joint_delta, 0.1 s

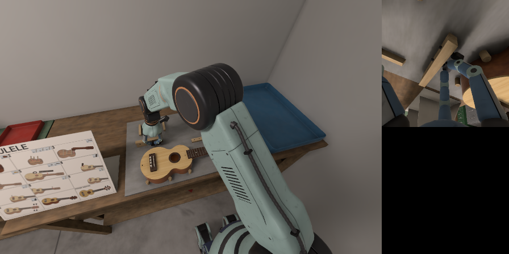R joints -24 38 86 8 45 -163, 498 278 53, 0 17 -98, -100 -4 0, 82, tips 0 -119 121, 12 5 148, -14 6 148. Torso joints 263. Base. Camera 48 190 667, 62 -16 -77, -26 -97 0

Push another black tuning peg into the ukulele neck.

R499499502506514499485t500500500i491498496m509498496 B500500500
